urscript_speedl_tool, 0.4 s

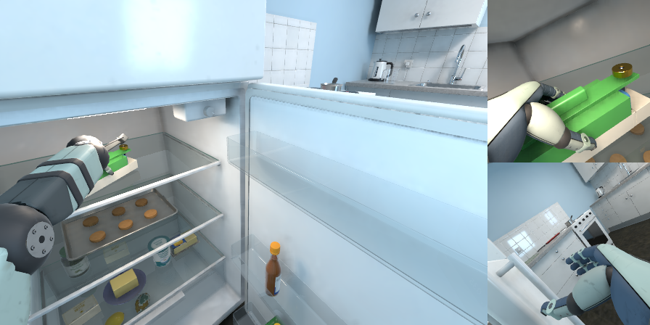R 627 170 19, -90 0 44, 44 0 90, 66, tips 13 0 104, 18 79 105, 4 78 106, -11 79 102. L -437 294 596, -3 82 57, 88 28 -37, 62, tips 13 -3 106, 17 -79 106, 3 -75 106, -11 -74 103. Base. Head 0 25. Camera 1133, 0 42 91, 100 0 0

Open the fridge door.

speedl(in_tool([0.000, 0.000, -0.001, 0.00, 0.00, 0.00]), a=5) # right
rq_move(46) # right
set_thumb([0.000, 0.000, 0.000]) # right
set_index([0.000, 0.000, 0.000]) # right
set_middle([0.000, 0.000, 0.000]) # right
set_ring([0.000, 0.000, 0.000]) # right
speedl(in_tool([-0.011, 0.008, 0.020, 0.00, 0.00, 0.00]), a=5) # left
rq_move(106) # left
set_thumb([0.000, 0.000, 0.000]) # left
set_index([0.000, 0.000, 0.000]) # left
set_middle([0.000, 0.000, 0.000]) # left
set_ring([0.000, 0.000, 0.000]) # left
set_base([0.000, 0.000, 0.000])
set_head([0.00, 0.00])
